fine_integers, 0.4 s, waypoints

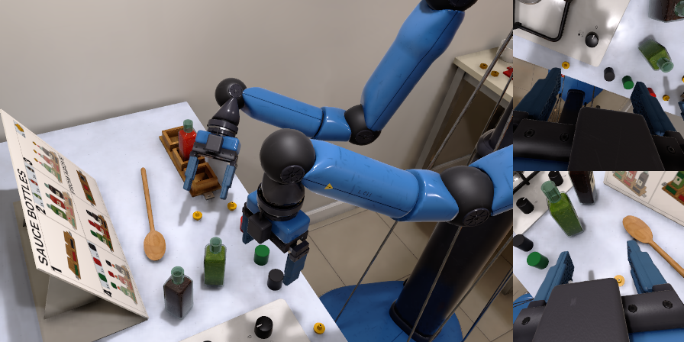R 536 -375 116, 65 46 -60, 58 -81 0, 72. L 600 -105 224, 0 0 -100, 0 -100 0, 94. Base. Camera 971 212 876, -51 -51 -69, -76 64 8
53630,-37481,11624,-24658,-7904,-12337,7226,59998,-10524,22418,-31415,-1,-9,9400,0,0,0

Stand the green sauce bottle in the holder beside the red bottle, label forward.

59590,-25693,6102,-22569,-10740,-11489,7226,60003,-10525,22413,-31420,-1,-10,9400,-1,3,0
